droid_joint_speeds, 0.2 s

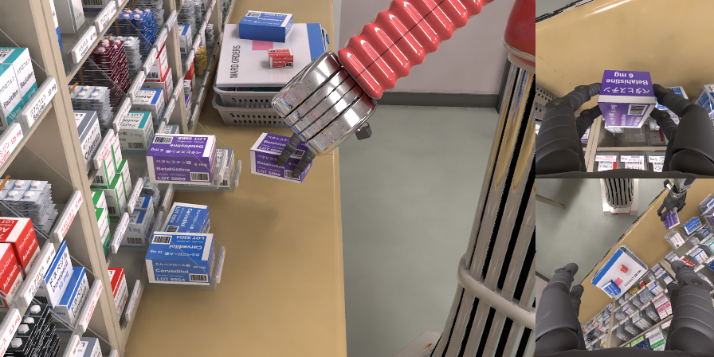R joints 104 -2 -68 59 92 -115 -26, 516 50 642, 0 0 -100, 0 100 0, 126, tips 18 -74 147, 18 74 147, -18 74 147, -18 -74 147. L joints 19 57 -63 122 13 -80 5, 374 311 146, 41 22 -88, -48 88 0, 65, tips 18 43 146, 18 -38 146, -18 -38 146, -18 42 147. Torso joints 703. Camera -354 1009 806, 62 -53 -58, -65 -76 -1

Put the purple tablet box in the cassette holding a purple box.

[0.00, 0.00, 0.00, 0.00, 0.00, 0.00, 0.00, 0.00, 0.000, 0.000, 0.000, 0.000, 0.000, 0.000, 0.000, 0.000, 0.000, 0.000, 0.000, 0.000, 0.12, 0.41, 0.28, 0.51, 0.46, -0.26, 0.01, 0.60, 0.000, 0.000, 0.000, 0.000, 0.000, 0.000, 0.000, 0.000, 0.000, 0.000, 0.000, 0.000, 0.000]
